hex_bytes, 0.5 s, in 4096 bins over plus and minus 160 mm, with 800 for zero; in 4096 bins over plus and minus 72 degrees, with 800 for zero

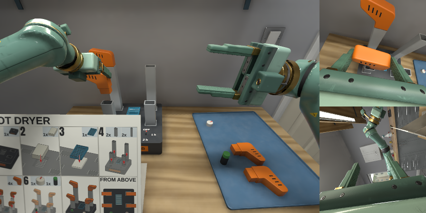R 93 102 268, -99 -11 -3, -11 99 -5, 68. L -225 199 483, 6 64 76, 100 -5 -4, 87. Base. Head -10 34. Camera 493, 0 56 83, 100 0 0

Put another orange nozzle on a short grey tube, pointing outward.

80080080080080080061F72C7AE90182E8098204CD800800800800800
